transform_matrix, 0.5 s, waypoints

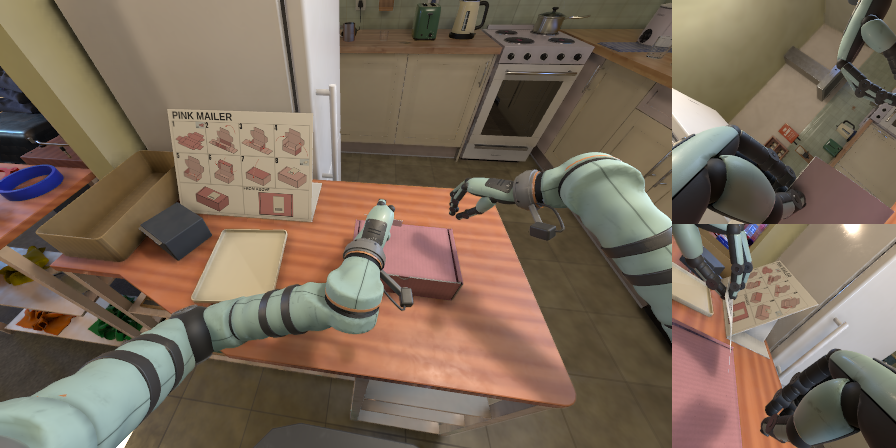R 562 -173 982, 16 24 -96, 58 76 29, 1, tips 13 33 105, 18 46 106, 3 46 105. L 515 -21 995, 79 -9 -60, -59 14 -79, 0, tips 14 -34 103, 18 -43 105, 4 -43 105. Base. Head 9 38. Camera 156 12 1348, 68 12 -73, 15 -99 -2
right matrix: -0.799 0.579 0.165 0.562 0.602 0.762 0.240 -0.173 0.013 0.291 -0.957 0.982; gripper: 0.001; thumb: 0.013 0.033 0.105; index: 0.018 0.046 0.106; middle: 0.003 0.046 0.105
left matrix: -0.158 -0.591 0.791 0.515 -0.986 0.137 -0.095 -0.021 -0.052 -0.795 -0.605 0.995; gripper: 0.000; thumb: 0.014 -0.034 0.103; index: 0.018 -0.043 0.105; middle: 0.004 -0.043 0.105
base: 0.000 0.000 0.000
head: 0.149 0.663

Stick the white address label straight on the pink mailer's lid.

right matrix: -0.928 0.354 0.115 0.587 0.372 0.883 0.287 -0.173 0.000 0.309 -0.951 0.980; gripper: 0.000; thumb: 0.014 0.050 0.100; index: 0.017 0.033 0.102; middle: 0.004 0.039 0.103
left matrix: -0.081 -0.526 0.846 0.523 -0.995 0.087 -0.041 -0.104 -0.052 -0.846 -0.531 0.979; thumb: 0.015 -0.041 0.101; index: 0.017 -0.038 0.103; middle: 0.004 -0.039 0.103
base: 0.000 -0.001 0.000
